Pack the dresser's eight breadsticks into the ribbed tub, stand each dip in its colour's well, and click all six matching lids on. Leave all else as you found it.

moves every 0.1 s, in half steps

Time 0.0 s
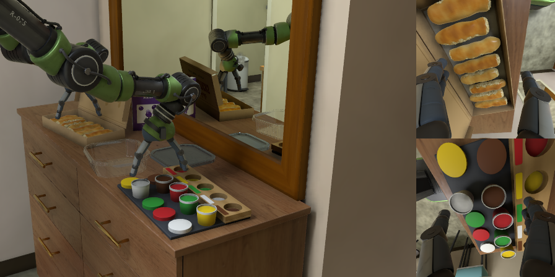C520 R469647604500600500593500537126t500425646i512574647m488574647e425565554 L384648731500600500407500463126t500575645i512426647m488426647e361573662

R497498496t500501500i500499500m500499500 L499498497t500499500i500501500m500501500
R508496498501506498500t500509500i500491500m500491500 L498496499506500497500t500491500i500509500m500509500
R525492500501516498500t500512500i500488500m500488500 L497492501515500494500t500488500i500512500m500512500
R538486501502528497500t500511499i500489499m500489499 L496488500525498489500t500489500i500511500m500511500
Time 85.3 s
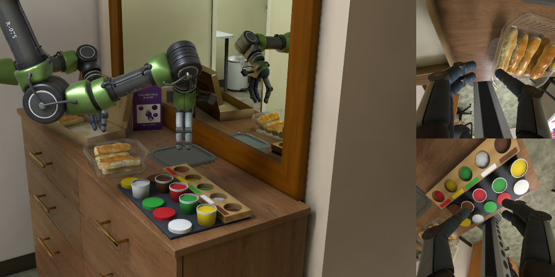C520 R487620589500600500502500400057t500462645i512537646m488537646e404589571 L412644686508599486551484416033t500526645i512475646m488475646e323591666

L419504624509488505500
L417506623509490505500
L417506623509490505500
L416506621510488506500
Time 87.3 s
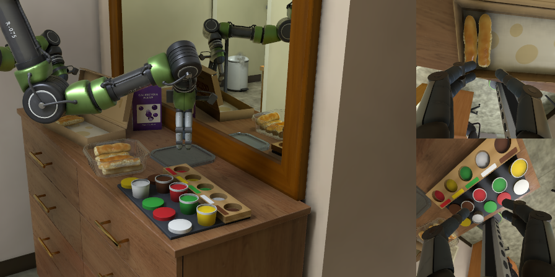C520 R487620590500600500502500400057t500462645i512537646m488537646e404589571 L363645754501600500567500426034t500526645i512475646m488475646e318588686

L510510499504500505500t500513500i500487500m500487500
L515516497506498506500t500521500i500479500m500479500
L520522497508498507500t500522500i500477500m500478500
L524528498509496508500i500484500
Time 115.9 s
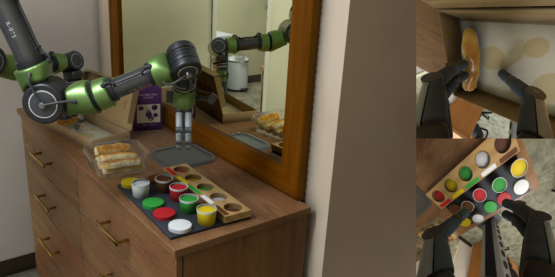C520 R487620589500600500502500400057t500462645i512537646m488537646e404589571 L373662751476593527562537431052t500531645i512463648m488462648e324588680

Lt500506501i500505499m500503499
Lt500507501m500504499
Lt500507501i500503499
Lt500507501m500503499
Lt500508501m500503500
Li500501500
L497504496502500501500t500500501i500504500m500504500
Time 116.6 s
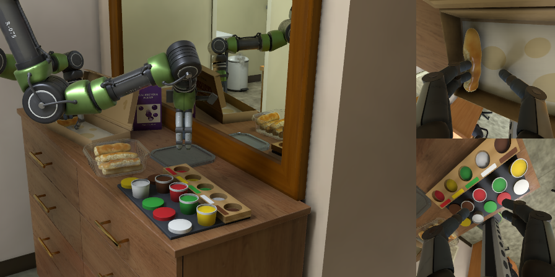C520 R487620589500600500502500400057t500462645i512537646m488537646e404589571 L373662751476593527562536431048t500533645i512468646m488467646e324588680

L500504496506500506500t500496500m500505500
L502504492510498510500i500504500m500505500
L503504490514498512500t500496500i500504500m500505500
L503502490512500511500t500495499
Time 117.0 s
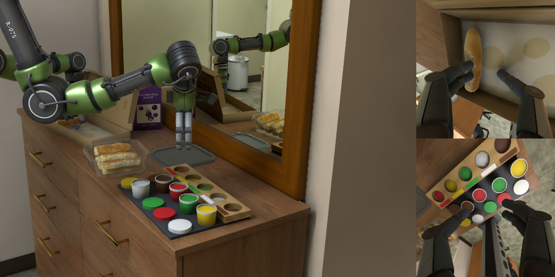C520 R487620589500600500502500400057t500462645i512537646m488537646e404589571 L374662750472591531561542433039t500528645i512472646m488472646e325589679

L505500491504500505500t500488497i500509498m500509498
L505498491497500498500t500482494i500515496m500515496
L508496491491500491500t500504502i500499501m500499501
L506492490488500489500m500493502
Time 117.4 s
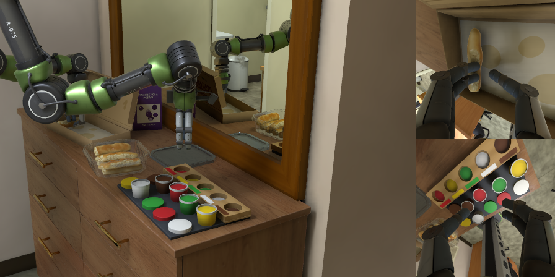C520 R487620590500600500502500400057t500462645i512537646m488537646e404589571 L375662749471590532561543433017t500516642i512482644m488482644e325589678

L504484493485500485500
L497476498482500483500m500495501
L483472509477500480500t500501500m500499500
L471472518472500475500
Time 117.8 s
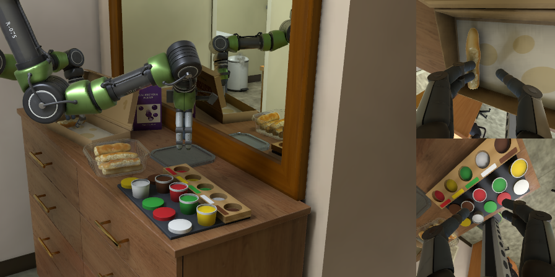C520 R487620589500600500502500400057t500462645i512537646m488537646e404589571 L375659748480595523564530429036t500527646i512474647m488473647e324589679

L462474527469500473500
L457476528469500473500
L460480526474500476500
L468484521478500481500
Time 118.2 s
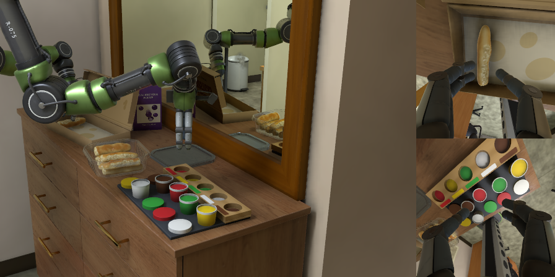C520 R487620590500600500502500400057t500462645i512537646m488537646e404589571 L370655752495600506567508426036t500527646i512474647m488474647e321587685

L480490512486500488500
hold
hold
hold
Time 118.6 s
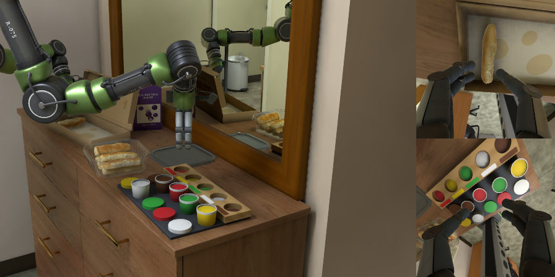C520 R487620590500600500502500400057t500462645i512537646m488537646e404589571 L367654754500600500567500426036t500527646i512474647m488474647e320587688

L507516499500496500500t500499500i500501500
L515536502500492500500t500496499i500503499m500503499
L515550502t500499500i500501500m500501500
L509552500t500496499i500503500m500503500
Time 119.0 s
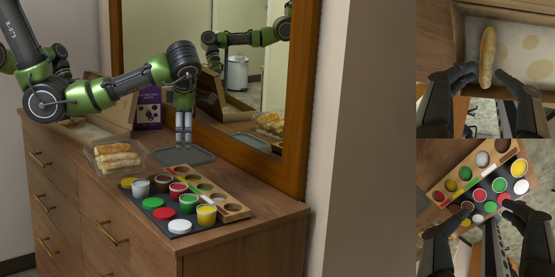C520 R487620589500600500502500400057t500462645i512537646m488537646e404589571 L369658754500600500569500428032t500525645i512476646m488475646e321586689

L502538501t500501500i500500501m500500501
hold
Li500499500
hold
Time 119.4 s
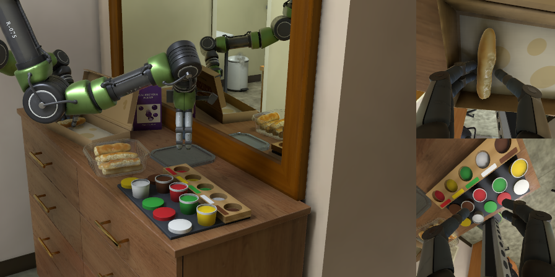C520 R487620590500600500502500400057t500462645i512537646m488537646e404589571 L370663754500600500570500428033t500525645i512476647m488475647e322585691

hold
L497498498t500492501i500505500m500506500
L495498497500498500500t500490501
Lt500495500i500505500m500506500
Lt500496500i500505500m500506500
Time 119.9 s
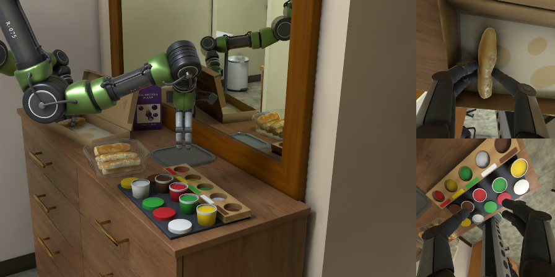C520 R487620590500600500502500400057t500462645i512537646m488537646e404589571 L369663754500600500570500429021t500518646i512480647m488480647e322586690

Li500506500
Lt500496499i500502499m500503499
Lt500495499i500502499m500503499
Li500502499m500503499
Lt500496499
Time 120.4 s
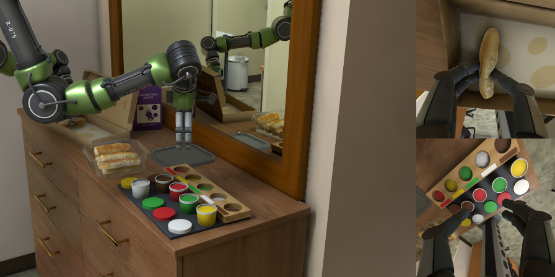C520 R487620590500600500502500400057t500462645i512537646m488537646e404589571 L369663754500600500570500429015t500515646i512483647m488483647e322586690

hold
L499490497
L496472495
L499450486
L507432474500502500500
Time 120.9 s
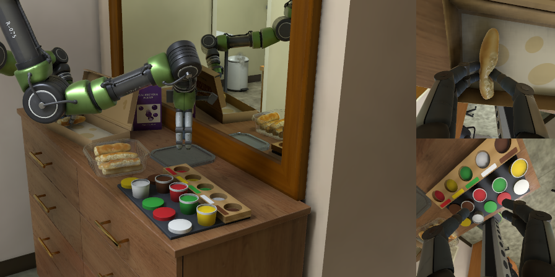C520 R487620590500600500502500400057t500462645i512537646m488537646e404589571 L369660753500600500570500429014t500515646i512483647m488483647e321586689

L524426454500504500500
L545430431498506499500
L564444410498506499500
L577460399498506499500
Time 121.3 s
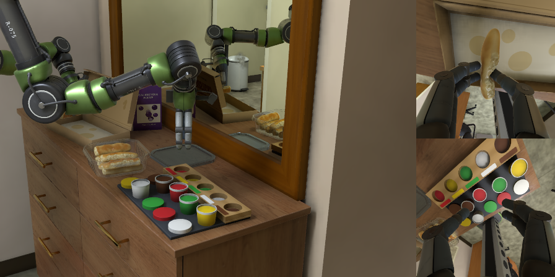C520 R487620590500600500502500400057t500462645i512537646m488537646e404589571 L375649744500600500568500427014t500514646i512483647m488483647e321589682

L583478393497508501500
L584488391497508501500
L585494389497510501500
L583496388496512503500
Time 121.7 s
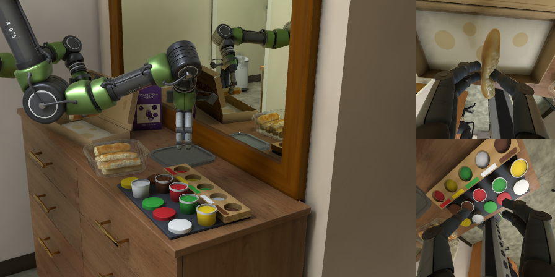C520 R487620589500600500502500400057t500462645i512537646m488537646e404589571 L390646727499600499565500424014t500514646i512483647m488484647e322590675

L581496387496514503500
L580494389496516503500
L579492388496516503500
L579490388497516501500
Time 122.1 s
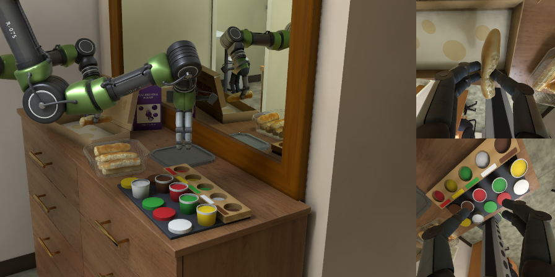C520 R487620589500600500502500400057t500462645i512537646m488537646e404589571 L404645708497600498558500419014t500514645i512483647m488484647e326590671

L576488384498514499500
L576486384499514497500
L573486383499514497500
L568486382500512496500
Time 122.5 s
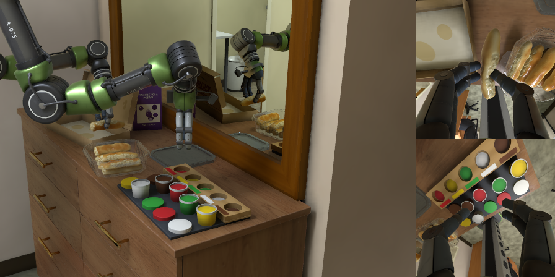C520 R487620589500600500502500400057t500462645i512537646m488537646e404589571 L417643689497600498551500414014t500514645i512483647m488484647e331589668

L563488379502512497500
L561486378503512495500
L553488385503510495500
L543490403502508497500
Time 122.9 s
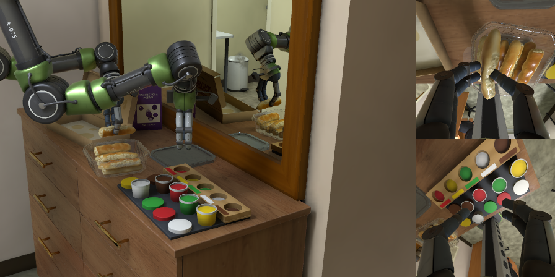C520 R487620589500600500502500400057t500462645i512537646m488537646e404589571 L428641670498600500545501411014t500514645i512483647m488484647e337588664

L527494431502506497500
L514496462
hold
L499498497498500499500
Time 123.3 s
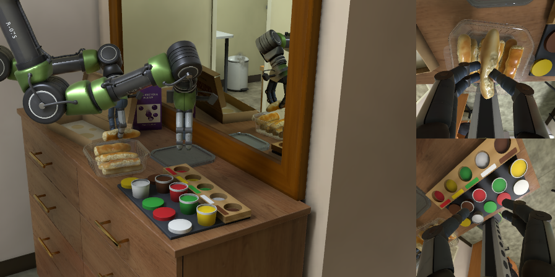C520 R487620589500600500502500400057t500462645i512537646m488537646e404589571 L432641661499600501543501410014t500514645i512483647m488484647e339587662

L497498501
hold
hold
hold
L483516509498504499500
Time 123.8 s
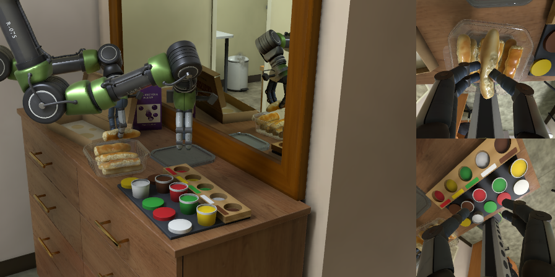C520 R487620589500600500502500400057t500462645i512537646m488537646e404589571 L432641661500600501543501410014t500514645i512483647m488484647e339587662

L471534518498508499500
L464558523498510499500
L468570521
L478566515501504498500
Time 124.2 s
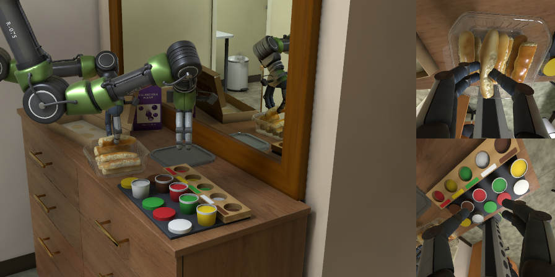C520 R487620589500600500502500400057t500462645i512537646m488537646e404589571 L428648664500600500539500408013t500514645i512483647m488484647e336588663

L487554507
L495532502
hold
hold
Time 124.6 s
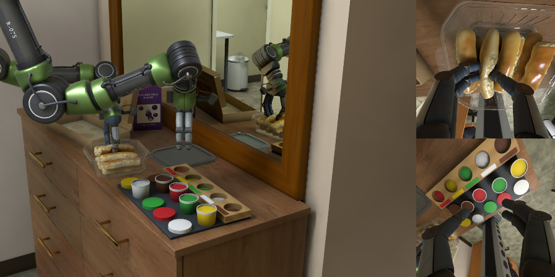C520 R487620589500600500502500400057t500462645i512537646m488537646e404589571 L427656665500600500538500408013t500514645i512483647m488484647e336588663

hold
hold
hold
R498510495500502500500t500499500i500501500m500501500 L496496500
R502526485500506500500 L496492500t500505500i500496500m500496500
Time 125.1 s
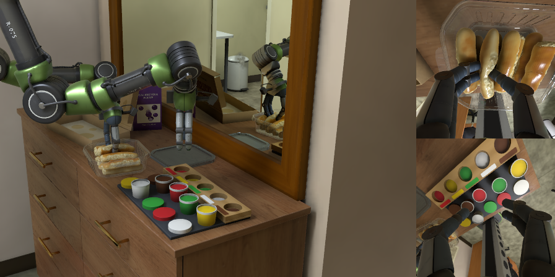C520 R487621589500600500502500400058t500462645i512537646m488537646e404589571 L427656665500600500538500408014t500514645i512483647m488484647e336588663

R505544475500510500500 L496486500t500516500i500487500m500487500
R507558467500512500500 L497476501t500522500i500481500m500481500
R510566462500514500500 L497460501t500518500i500484500m500482500
R510572462501516498500 L498442503498498499500t500513500
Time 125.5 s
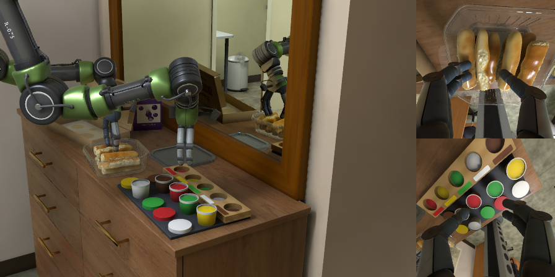C520 R489631584499600500495500400059t500461645i512537646m488537646e403589569 L427651665501600500538500408052t500535646i512466647m488466647e335589663

R510570462501516498500 L501418519497492498500
R507566463501514498500 L507400536497486498500t500502500m500498500
R506554469498512499500 L509400549496484500500t500499500
R504542477498510499500 L508416551496486500500
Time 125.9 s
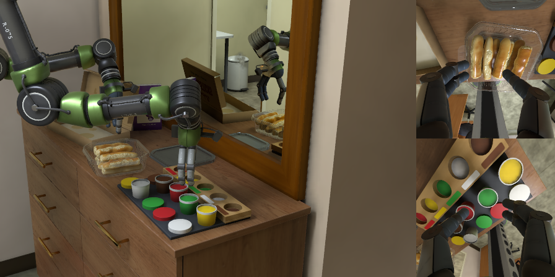C520 R491641578500600500487500401059t500461645i512537646m488537646e402589568 L428636670502600498545498411059t500539646i512463647m488463647e335588664

R501526487 L505448537
L503474520498496499500
L499490506
hold
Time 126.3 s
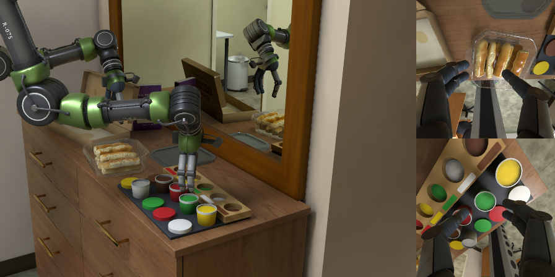C520 R491644577500600500485500401059t500461645i512537646m488537646e402589568 L429631673502600497547496412058t500538646i512463646m488463647e337588666

hold
hold
L497500501
hold
R498496503
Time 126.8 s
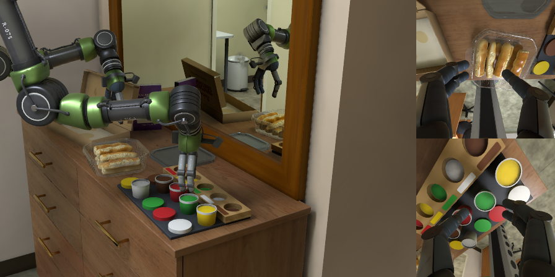C520 R491644577500600500485500401059t500461645i512537646m488537646e402589568 L429631673502600497547496412058t500538646i512463646m488463647e337588666

R498496503 L496500503
hold
hold
hold
R496516503
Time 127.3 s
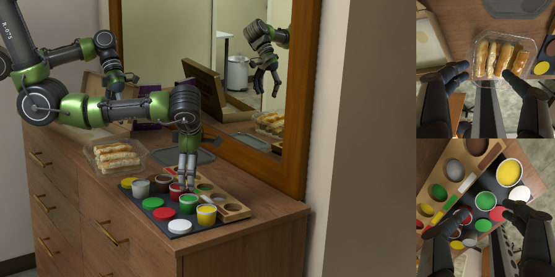C520 R491644577500600500485500401059t500461645i512537646m488537646e402589568 L429632674502600497547496412058t500538646i512463646m488463647e337588666

R496534503
R494554503
R495564502
R495560502
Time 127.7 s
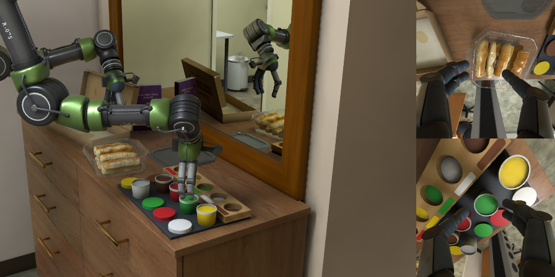C520 R491651577500600500485500401059t500461645i512537646m488537646e402589568 L429632674502600497547496412058t500538646i512463646m488463647e337588666

R497548501
R497528501
hold
hold
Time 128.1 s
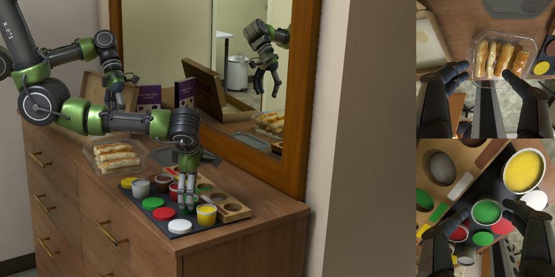C520 R491658577500600500485500401059t500461645i512537646m488537646e403589568 L429632674502600497547496412058t500538646i512463647m488463647e337588666

hold
Rt500504500i500496500m500496500
Rt500505500i500495500m500495500
Rt500505500
Rt500505500i500495500m500495500
